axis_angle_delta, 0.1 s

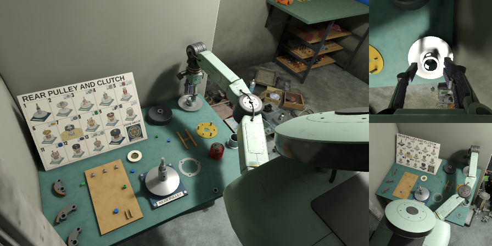R 883 -161 916, 0 0 -100, 99 -10 0, 60. Base. Camera 51 379 1699, 60 -37 -71, -46 -88 7

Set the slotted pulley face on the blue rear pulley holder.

position: 0.0 -0.1 -1.7; rotation: -0.32 -0.91 -0.26 0.1
